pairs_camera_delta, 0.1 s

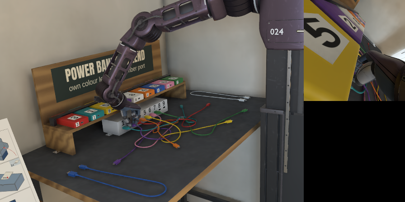R -77 89 1289, 16 92 36, 66 -37 65, 10, tips 12 28 104, 19 51 106, 7 50 105, -9 36 47, -18 35 43. Base. Camera 1322, -9 -95 -29

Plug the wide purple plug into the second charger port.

position x=-6 y=+1 z=+4 rotation rx=-1.1 ry=-0.8 rz=+1.2 grip=-10 thumb thumb_x=+6 thumb_y=+35 thumb_z=-20 index index_x=-3 index_y=-23 index_z=-11 middle middle_x=-3 middle_y=-18 middle_z=-10 ring ring_x=+0 ring_y=+0 ring_z=+0 little little_x=+0 little_y=+0 little_z=+0 | base forward=+0 left=+0 turn_left=+0.0
